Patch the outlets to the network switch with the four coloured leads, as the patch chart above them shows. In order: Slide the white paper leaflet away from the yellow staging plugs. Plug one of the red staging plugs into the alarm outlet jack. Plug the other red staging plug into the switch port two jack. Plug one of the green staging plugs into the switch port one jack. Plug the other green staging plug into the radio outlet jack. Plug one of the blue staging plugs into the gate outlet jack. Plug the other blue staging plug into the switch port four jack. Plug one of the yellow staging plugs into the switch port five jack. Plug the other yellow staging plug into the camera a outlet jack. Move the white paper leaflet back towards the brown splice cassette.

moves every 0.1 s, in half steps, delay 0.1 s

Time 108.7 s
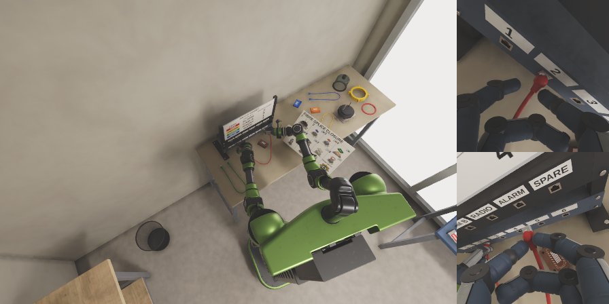C563 R559881480446570546584539539000t500486647i512508643m488478597e623849376 L511908465468579553548465581000t500515645i512477646m488521597e527852336

hold
Lt500495500i500508500
L499498497
hold
Lt500496500
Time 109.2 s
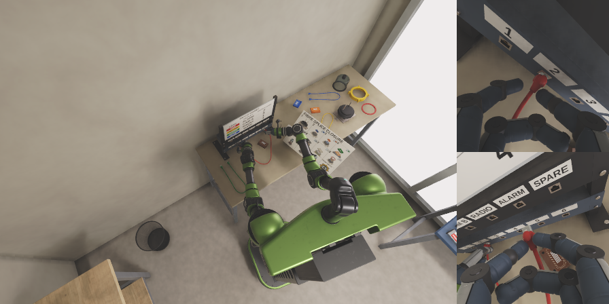C563 R559881480446570546584539539000t500486647i512508643m488478597e623849376 L511908465469579553548465581000t500511645i512482646m488521597e527852337

Lt500495500
hold
Lt500496500
Lt500499500
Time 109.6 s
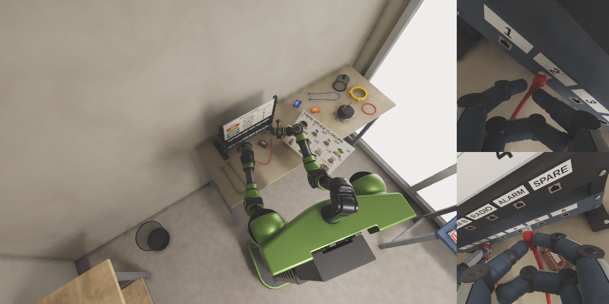C563 R559881480446570546584539539000t500486647i512508643m488478597e623849376 L511908465469579553548465581000t500507646i512485646m488521597e527852337

Lt500501500
Lt500503500
Lt500505499
Lt500506499
Lt500506499
Lt500506500i500507500
Lt500504501i500523488
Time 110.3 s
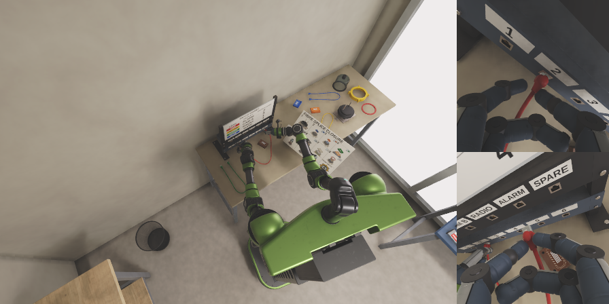C563 R559881480446570546584539539000t500486647i512508643m488478597e623849376 L511908465469579553548465581000t500512644i512485646m488521597e527852336

Lt500495502i500524487
Lt500489502
Lt500484501i500519485
Lt500482498i500523483
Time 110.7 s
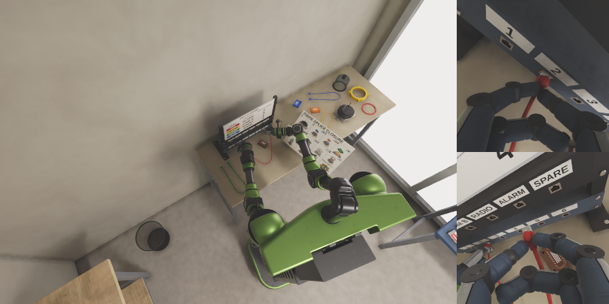C563 R559881480446570546584539539000t500486647i512508643m488478597e623849376 L511908465469579553548465581000t500513647i512499640m488521597e527852336

Lt500482495
Lt500484491i500521484
Lt500493491
Lt500499493m500502499
